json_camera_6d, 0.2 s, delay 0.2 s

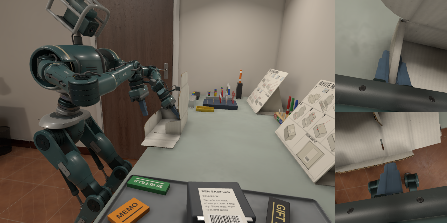R -103 8 947, 24 94 25, -23 30 -93, 0. L 63 24 1174, 58 81 10, -22 27 -94, 9. Base. Camera 1165, 1 -96 -27
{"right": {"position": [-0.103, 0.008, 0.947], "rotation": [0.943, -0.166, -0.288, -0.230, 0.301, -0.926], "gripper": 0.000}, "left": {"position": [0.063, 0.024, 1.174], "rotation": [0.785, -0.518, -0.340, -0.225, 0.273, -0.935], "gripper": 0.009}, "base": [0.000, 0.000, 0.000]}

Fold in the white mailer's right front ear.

{"right": {"position": [-0.110, 0.057, 0.934], "rotation": [0.952, -0.141, -0.270, -0.230, 0.249, -0.941], "gripper": 0.000}, "left": {"position": [0.063, 0.024, 1.174], "rotation": [0.783, -0.519, -0.343, -0.226, 0.277, -0.934], "gripper": 0.000}, "base": [0.000, 0.000, 0.000]}
